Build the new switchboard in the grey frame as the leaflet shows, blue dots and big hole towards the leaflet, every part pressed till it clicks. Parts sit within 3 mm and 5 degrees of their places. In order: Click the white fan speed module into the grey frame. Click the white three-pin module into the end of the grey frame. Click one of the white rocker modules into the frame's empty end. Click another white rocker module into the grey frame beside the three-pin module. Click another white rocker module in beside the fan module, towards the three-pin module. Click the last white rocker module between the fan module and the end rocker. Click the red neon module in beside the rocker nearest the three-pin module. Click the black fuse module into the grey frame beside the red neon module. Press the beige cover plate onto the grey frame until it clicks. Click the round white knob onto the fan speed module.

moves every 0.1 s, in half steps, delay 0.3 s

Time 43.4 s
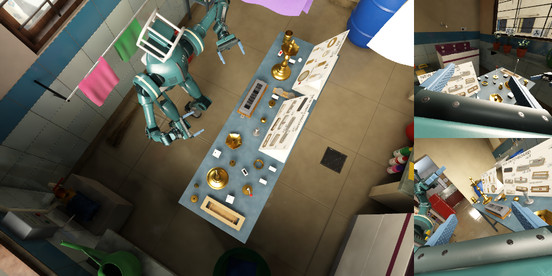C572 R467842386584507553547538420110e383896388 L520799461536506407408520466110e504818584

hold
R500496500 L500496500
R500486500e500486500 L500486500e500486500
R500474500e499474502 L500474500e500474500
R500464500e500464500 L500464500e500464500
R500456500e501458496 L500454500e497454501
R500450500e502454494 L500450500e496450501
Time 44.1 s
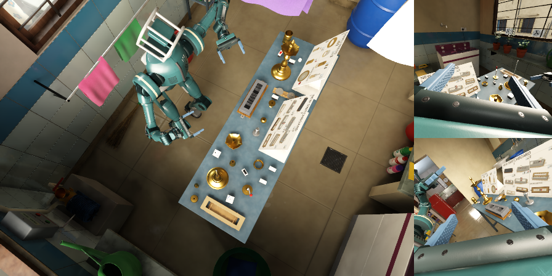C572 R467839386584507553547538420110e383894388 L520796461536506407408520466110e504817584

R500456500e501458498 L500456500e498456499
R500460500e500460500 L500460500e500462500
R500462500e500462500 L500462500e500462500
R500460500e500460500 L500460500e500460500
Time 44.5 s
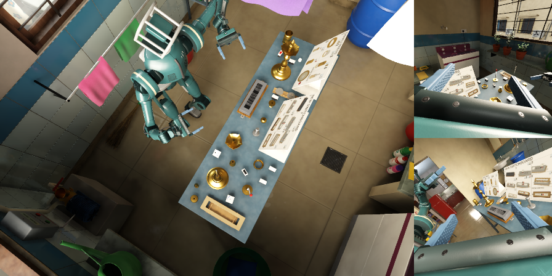C572 R467829386584507553547538420110e383885387 L520786461536506407408520466110e504807584

R500460500e500460500 L500460500e500462500
R500460500e500460500 L500460500e500460500
R500462500e499462502 L500462500e500462500
R500462500e499460502 L500462500e500462500
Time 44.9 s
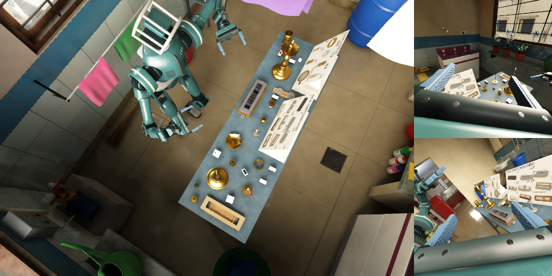C572 R467821386584507553547538420110e383876387 L520777461536506407408520466110e504798584

R500460500e500460500 L500460500e500460500
R500462500e500462500 L500462500e500462500
R500462500e499462502 L500464500e502464501
R500470500e498466508 L500470500e506472500
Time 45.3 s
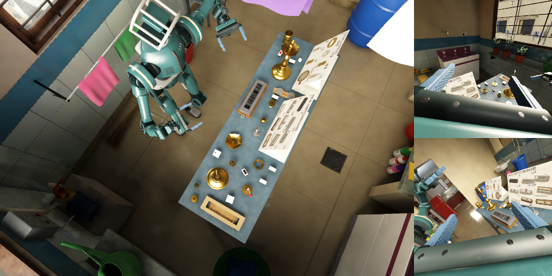C572 R467811386584507553547538420110e383865387 L520768461536506407408520466110e504787584

R500484500e498478508 L500482500e506484500
Re497492503 Le502494501
R500500500 L500500500
hold
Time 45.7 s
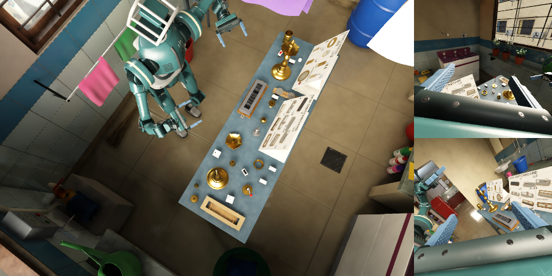C572 R467804386584507553547538420110e383858388 L520761461536506407408520466110e505781584

hold
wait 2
L502494501498500499500
L506484500492500498500
L512472502486502498500
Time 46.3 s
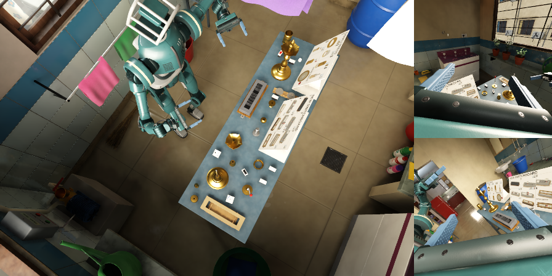C572 R467804386584507553547538420110e383858388 L520761461536506407408520466110e504781584

L516460503482504497500
L519450506476504495500
L524442512473504492500e504518499
L526438517469506491500e506526502
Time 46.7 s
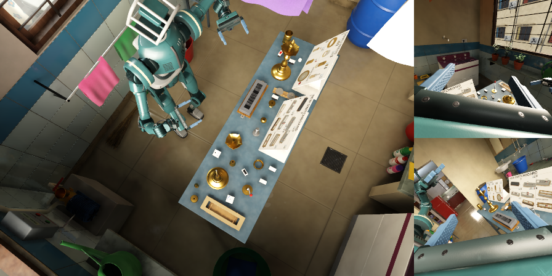C572 R467804386584507553547538420110e383858388 L522755462535497406408519465110e505783584

L527434521468506488500
L530438526467508486500
L530442530467510484500
L531452535470510482500
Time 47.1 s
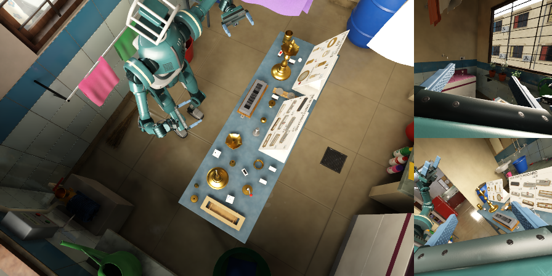C572 R466804386584507553547538420110e383858388 L527744464530477408408518465110e506787584

L529466536475510480500
L531480535480510477500
L530498530486510477500e513552485
L531520522494512477500e514556483
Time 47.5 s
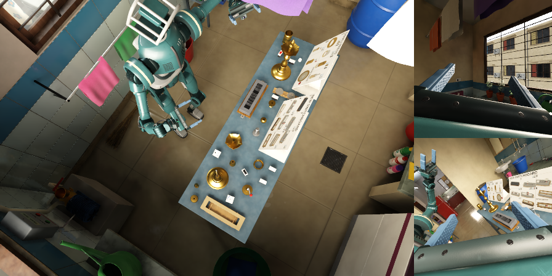C572 R466804386584507553547538420110e383858388 L534731472517451415408524468110e510797582

L534544511504510480500e512554481
L537564503510510480500e511552478
L540586493520510483500e509550478
L544606486528508490500e507548477
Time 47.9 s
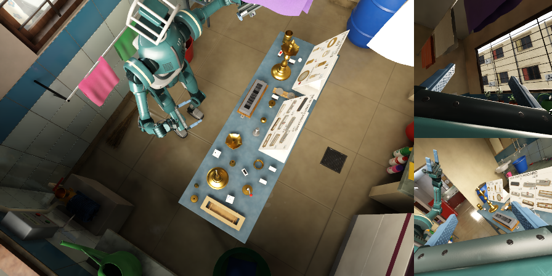C572 R466804386584507553547538420110e383858388 L540734477503445416411536473110e512806580

L546622481533506494500e506546475
L548638475540506498500e504546474
L547650477545506503500e504542472
L544656480548504508500e504538472
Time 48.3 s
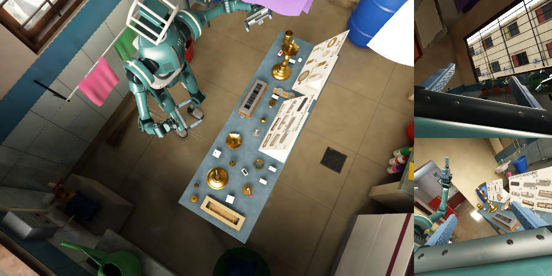C572 R466804386584507553547538420110e383858388 L551759475491464407414549489110e514820573

L540662485551504512500e503536471
L534660492552502516500e502532473
L528656498551500518500e500532473
L520648504548500519500e502528473
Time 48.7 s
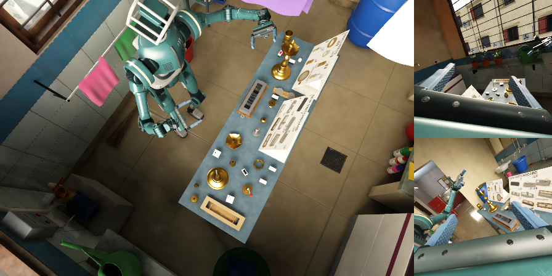C572 R467804386584507553547538420110e383858388 L561793471488498401411544510110e515829567

L512636508547500519500e501524475
L507622513543500517500e501520477
L503606516539500516500e500518479
L500590515535500517500e499516483
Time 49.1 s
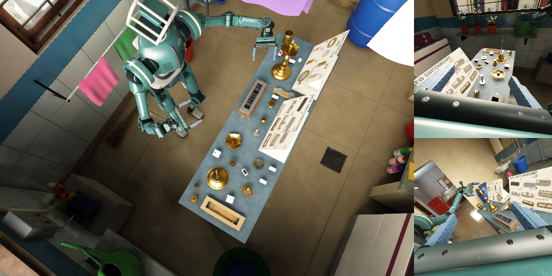C572 R467804386584507553547538420110e383858388 L565826471485532406406524523110e515836561

L498570514527498513500e500512485
L498552512520498508500e499508489
L498536508515500507500e500504494
L499520504e501502496
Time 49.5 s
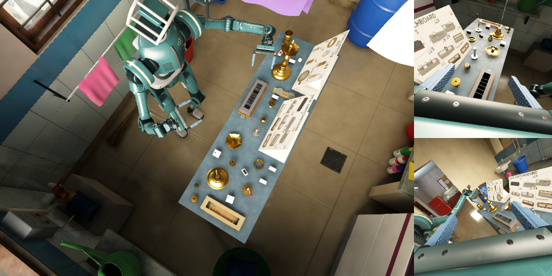C572 R467804386584507553547538420110e383858388 L565845474480551416404507527110e515839558

L499506502504500501500e501502498
hold
hold
hold
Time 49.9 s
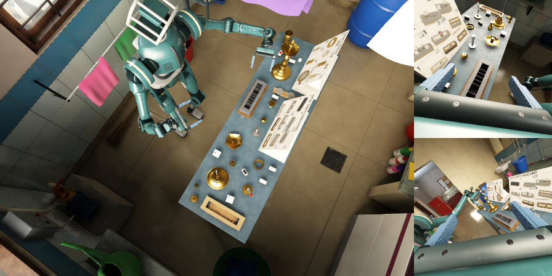C572 R467804386584507553547538420110e383858388 L565852476478557421404500527110e515841556

hold
B504497496
B511492488
B519486480
L499500496500500500500 B525480473
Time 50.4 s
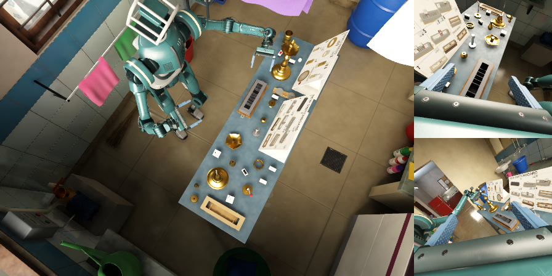C572 R466804386584507553547538420110e382858387 L565852476478558421404500527110e515841555

B531475467
L501500498 B536471461
B540468457
B542466454
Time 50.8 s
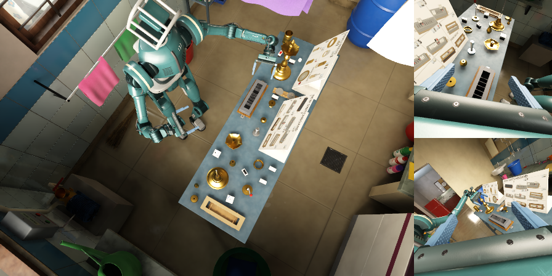C572 R463804374587507549543538418110e379858380 L566852458474557422405500532110e520841541

B545464451
B546463450
B546463450
B545463450
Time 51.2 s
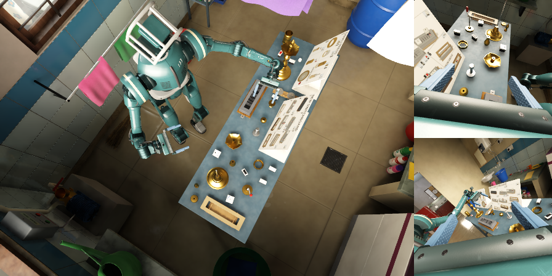C572 R451804346593507537532538413110e368858363 L564852416464557426410500544110e529841504

B543465453
B540468457
B536471461
R501498503 B531475466
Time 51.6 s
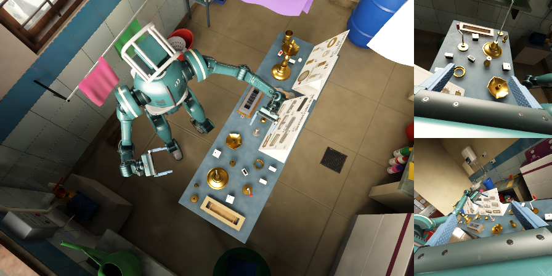C572 R429804312598507520516538409110e349858342 L553852361452558434419500559110e534841449

B525480473
B519486480
B512491487
B505496494
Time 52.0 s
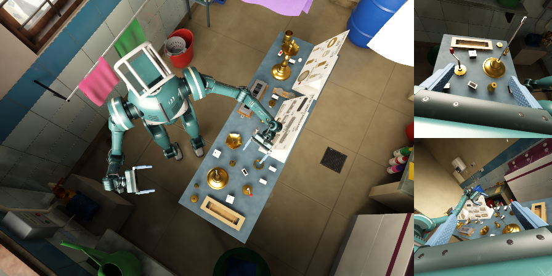C572 R412804291599507509506538408110e337858331 L540852326444558440427500568110e532841418

hold
hold
hold
hold
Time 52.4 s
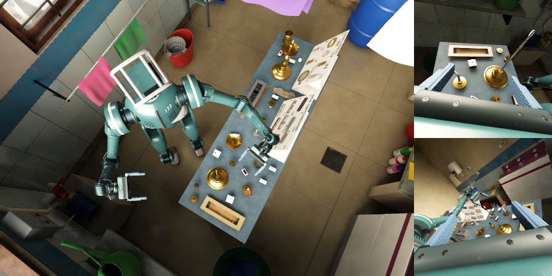C572 R406804286600507506503538407110e334858329 L536852316443558442429500570110e531841411

hold
hold
L484514476503494497460
L468530448509488492460
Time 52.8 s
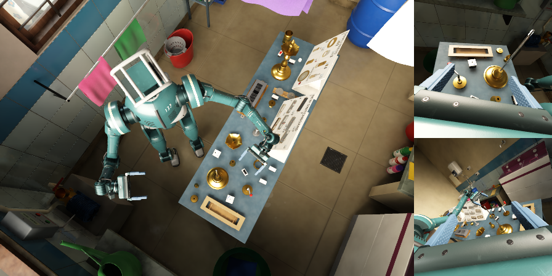C572 R406804287600507506503538407110e334858329 L536852317443557442429500570110e531841411

L458544433512484489460
L455554429512482489463
L453564429514480490500
L456570432514480490500
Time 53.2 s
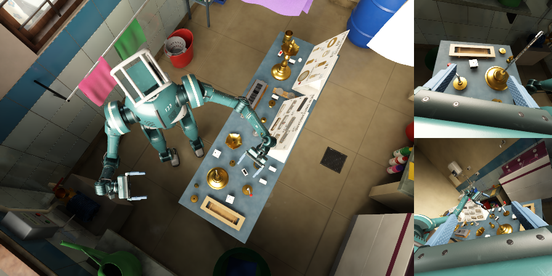C572 R406804287600507506503538407110e334858329 L533855311447561441426500567098e530842408

L461578438516480490500
L464586441516478490500e462526448
L467588446516478490500e458524447
L469588453516480490500e460518448
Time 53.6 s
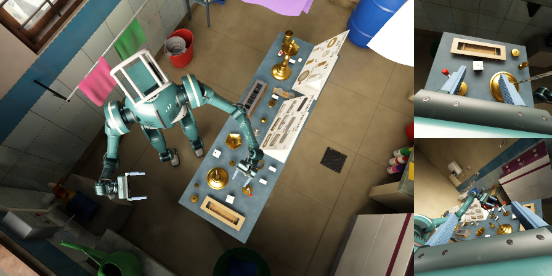C572 R406804286600507506503538407110e334858329 L523869296461571442417500556062e526846399

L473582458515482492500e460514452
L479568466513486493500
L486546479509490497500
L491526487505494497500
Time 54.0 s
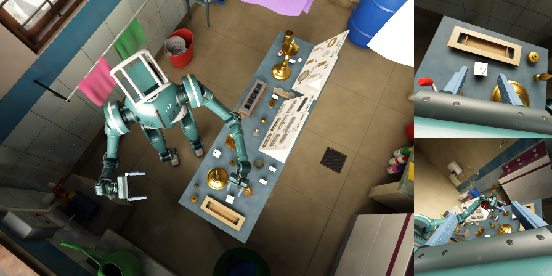C572 R406804286600507505502538407110e334858329 L515888283475580446409500542061e517851387

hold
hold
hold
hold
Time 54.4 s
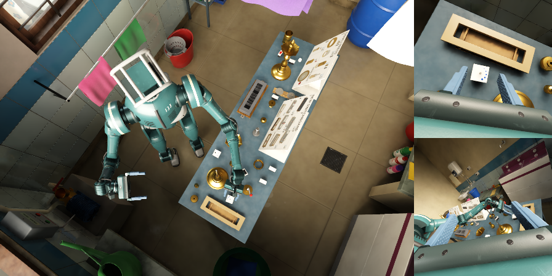C572 R406804286600507506503538407110e334858329 L512899278481585450406500535061e512852380

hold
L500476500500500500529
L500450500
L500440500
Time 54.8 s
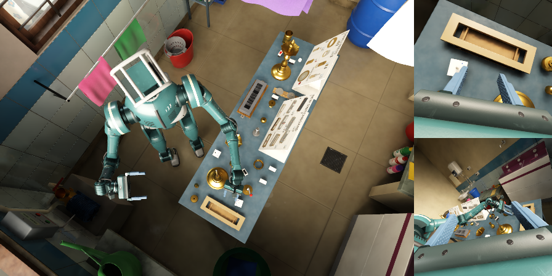C572 R406804286600507506503538407110e334858329 L512899278482585450406500535061e511852379

L500444500
L500458500
L500478500
L500490500
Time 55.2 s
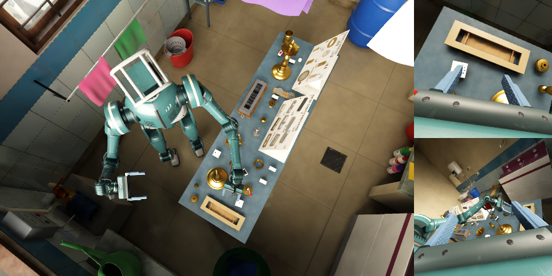C572 R406804286600507506503538407110e334858329 L512889278482585450406500535089e515849379

hold
hold
hold
R481516509493502515500 L500468500497488501471
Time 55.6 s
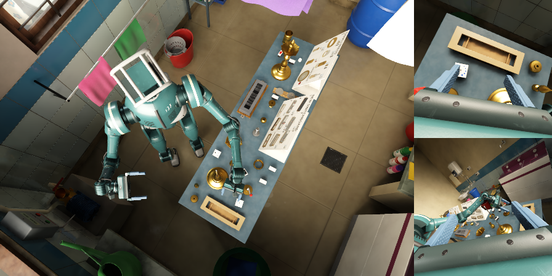C572 R406804286600507506503538407110e334858329 L512884278482585450406500535090e515848379

R462532522484502531500 L498432499497476501500
R452536542479502540500 L492408498497470501500e503490490
R449534555479502546500 L489400496496468501500e499488483
R449528564481500548500 L486394498496466501500e499482475
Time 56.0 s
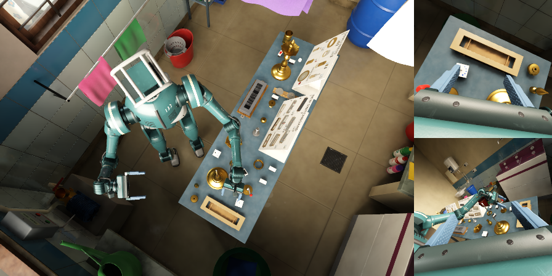C572 R402808289598518504498532405110e328856330 L512877278486584448403500526079e517847380

R450524568480496550500 L484392499496464501500e496476465
R451522571482494551500 L482394498496464501500e492472458
R453520569483492547500e427428511 L482396498496464501500e499456456
R461514557488492540500e435430513 L478398504496464499500e514436460
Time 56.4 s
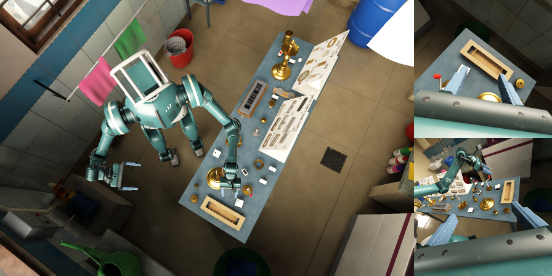C572 R391815302585552498489514402110e313848333 L509853277500582443400500500061e516844374

R469510545492494531500e453440509 L471398514496464499500e521422465
R484504524497496516500e475466505 L462412534497464501500e522424475
R496502507 L454428553497464501500e520430483
L449450570496464499500e519436491
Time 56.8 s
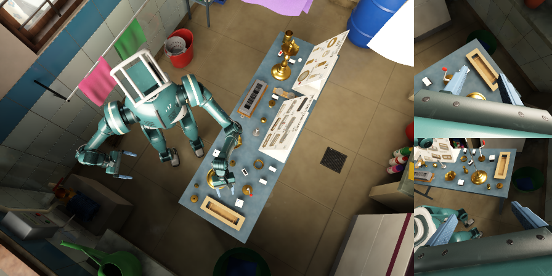C572 R383818314567574494491501400110e303837335 L504833278515580442403500476061e517835367

R500500500500500500500 L445476582496466499500e518442497
L443492589498466499500e523414501
L446500592500466500500e525378506
L459506577500470500500e513386506
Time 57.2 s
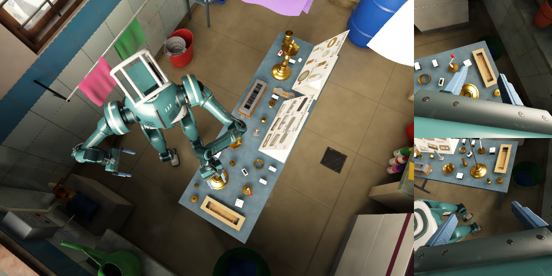C572 R382818316564577495492500400110e300833335 L494819291531578446413500450061e522819363

L471506560500478500500e499414502
L484506533502488501500e494454498
hold
hold
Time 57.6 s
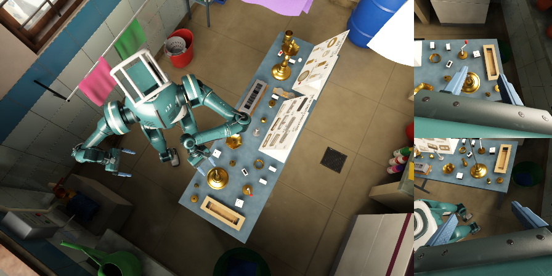C572 R381818316564577495492500400110e300833335 L484818308545576452428499431061e526797364

hold
hold
B503497497
L500500500 B507493492
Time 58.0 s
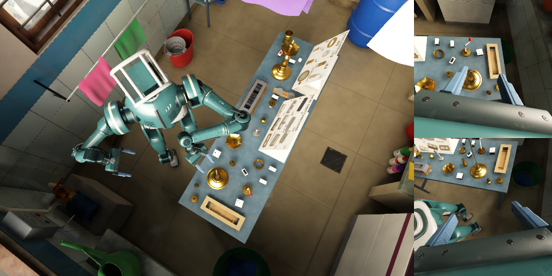C572 R382818316564577495492500400110e300833335 L482819311546576455430500429061e525791364

B513487487
B519482482
R499502497 B523477477
B527473473
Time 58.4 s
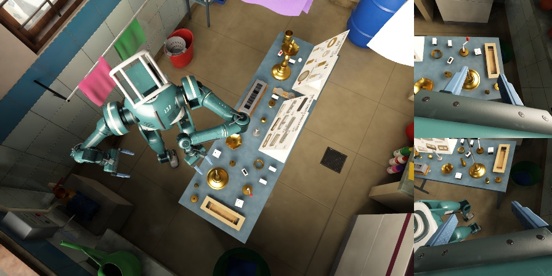C572 R379818314564577493490500400110e298833335 L480819307545576454429500430061e524792361

B530469470
B533466467
B534464464
B535464464
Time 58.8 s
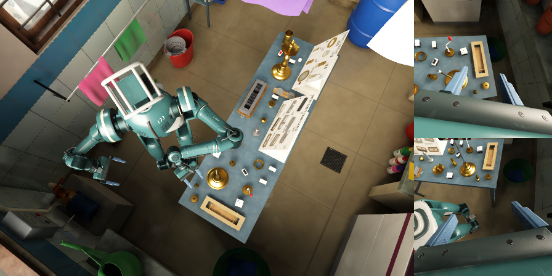C572 R364818301563577488482500402110e284833328 L463819286541576450423500436061e511792334

B535464464
B535464464
B534466465
B532467467
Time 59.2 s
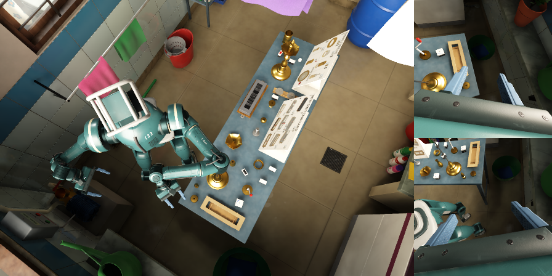C572 R342818286561577481471500404110e266833322 L439819260535576446416500445061e492792302

B529470470
B526474474
B522479478
B517483483
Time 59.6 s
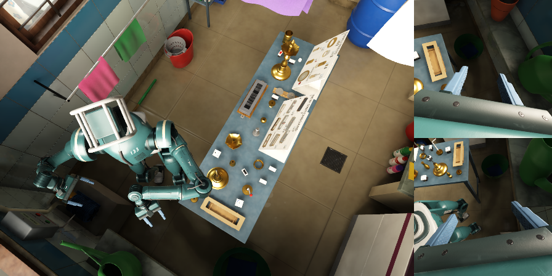C572 R323818276560577476462500407110e253833320 L418819241530576443412500453061e477792282

B511488488
B506494494
hold
hold
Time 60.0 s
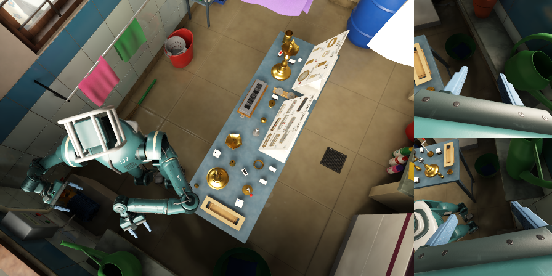C572 R309819270558577472456500410110e240833318 L401819228526576441409500459061e460792263

hold
hold
hold
hold
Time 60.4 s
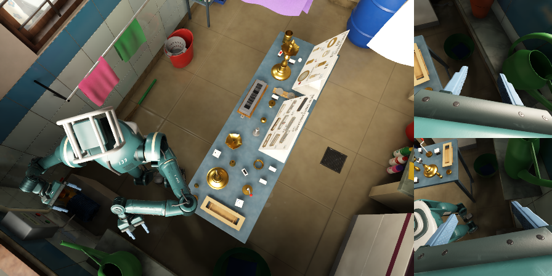C572 R309818270558577472456500410110e240833318 L401819228526576441409500459061e460792262

hold
L528514517502486501500e517488512
L560532535502470501500e537480524
L581542548501460503500e550478534
L594546556503452503500e550478541
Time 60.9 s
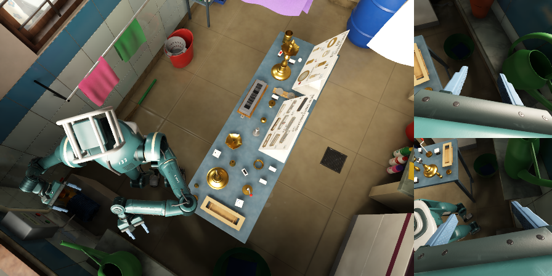C572 R309818270558577472456500410110e240833318 L401819229527577442409500458061e462791263

L595548559504450501500e551474545
L593548558504452501500e551470551
L594548561503450503500e551470558
L594548561503450503500e550474562
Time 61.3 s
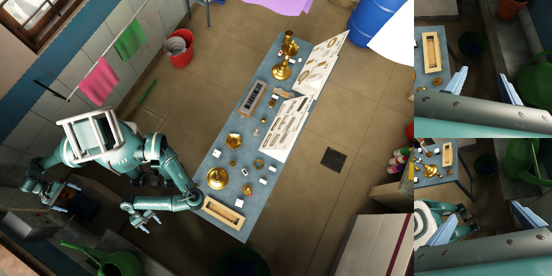C572 R309818270558577472456500410110e240833318 L417827238540578452424499435061e470787269

L593550558503450503500e552498562
L592552556503450505500e555528567
L592556549503452505500e555542573
L592558541501452503500e552550577
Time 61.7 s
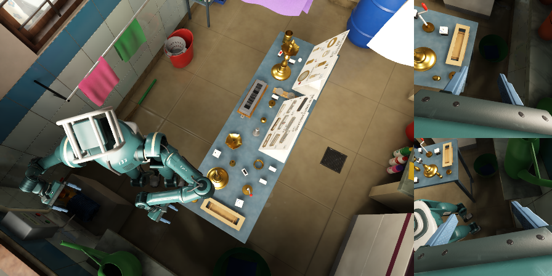C572 R309818270558577472456500410110e240833318 L438838251554579471453499412061e481781282

L592560535501452503500
L592564526501452503500
L591568518499452502500
L588568513499452504500
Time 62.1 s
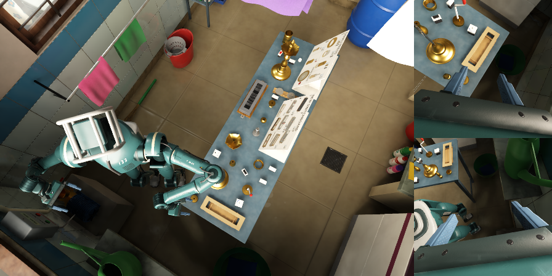C572 R309818270558577472456500410110e240833318 L459851263557582493489499401061e493790298

L587568508499452504500
L587570508499452504500
L586568508499452504500
L584568505497452501500
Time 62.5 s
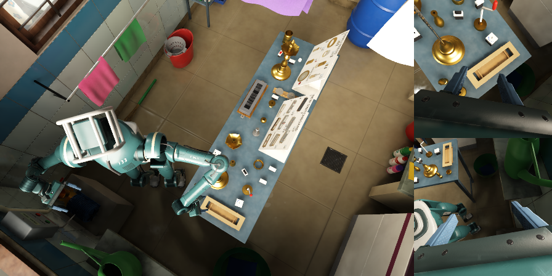C572 R309818270558577472456500410110e240833318 L479866268554583515527500404061e498798312

L585570503497452501500
L585570503497452503500
L587570504495452503500
L583568503496454501500
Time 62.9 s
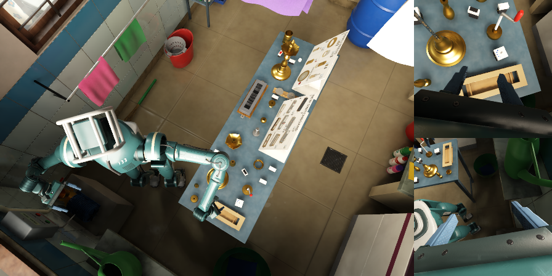C572 R309818270558577471456500410110e240833318 L498881270543584533561500420061e499800314

L573560502496460501500
L561548500496466501500
L542534500497476501500
L523520499498488499500
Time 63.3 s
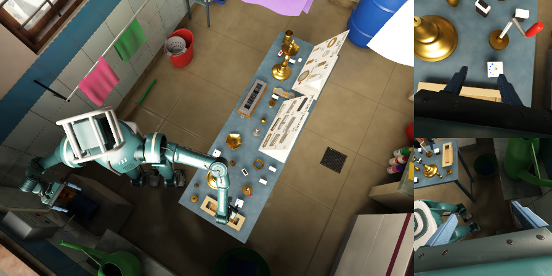C572 R309818270558577471456500410110e240833318 L519899271525586545587500451061e495805303

L509508499498496499500
hold
hold
L500518500
